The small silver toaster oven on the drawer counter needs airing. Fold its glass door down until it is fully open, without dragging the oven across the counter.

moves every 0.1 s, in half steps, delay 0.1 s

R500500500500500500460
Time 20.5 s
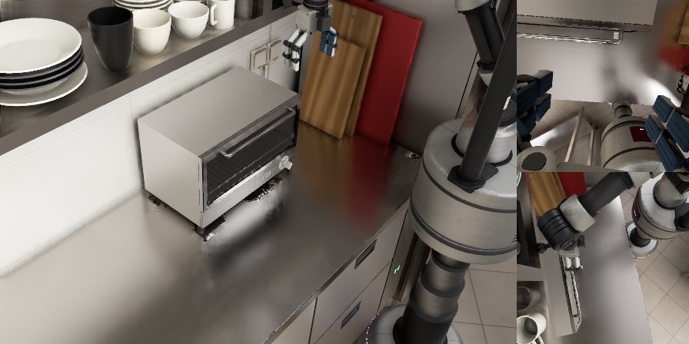C540 R547690597500600500577500564120e624613573

R500506497503496500460
R496516495506488499460
R493528490510478500460
R491538486513472500460
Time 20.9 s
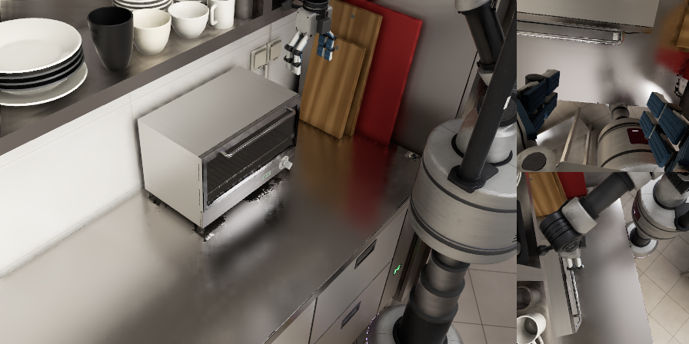C540 R546693597500600503572498569100e624613572

R491546483514466501460
R489548484517464501460
R488548486517462501460
R488544486517462501460
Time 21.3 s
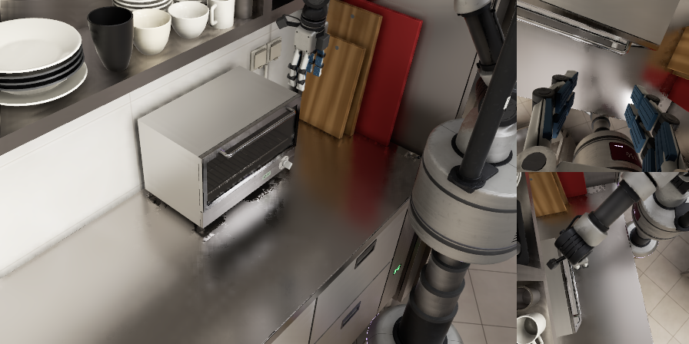C540 R544702594498599514554490583063e622614569

R488544486517462501462
R490542487517462501500
R490540487518462499500
R490538490518462499500
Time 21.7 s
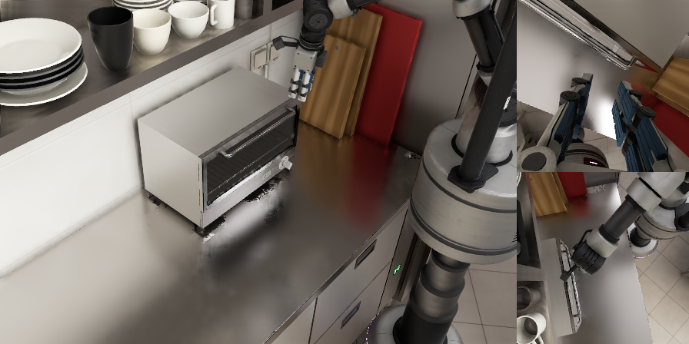C540 R542710591493597524531479593026e621614566

R487538490517460501500
R489536492517460501500
R490534493517462501500
R490532493517462501500
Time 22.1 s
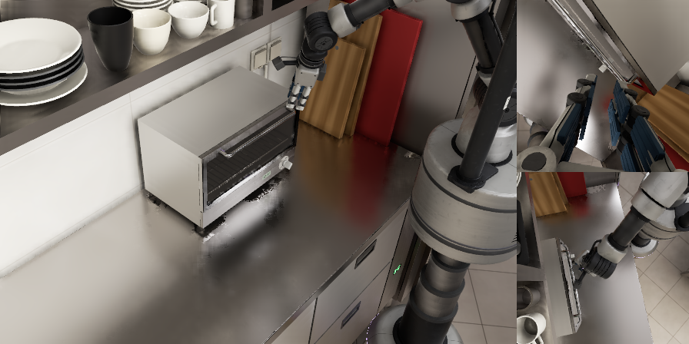C540 R540717589486593533506468594025e619615563

R489532494517462501500
R488530496517462501500
R490528497517462498500
R490526497517462498500
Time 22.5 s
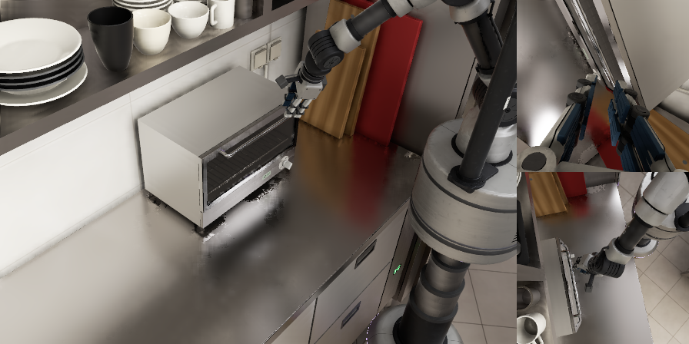C540 R538723589477589539482457588025e618616562

R490524500517462501500
R490524500517462501500
R492522501517462501500
R490520503517462501500
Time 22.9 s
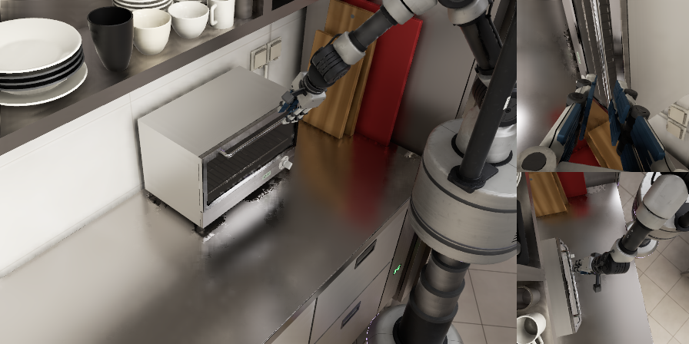C540 R536728589466584542461447575025e617617561

R490518503517462501500
R491516506516464499500
R494512505513470500500
R495508504510478500500
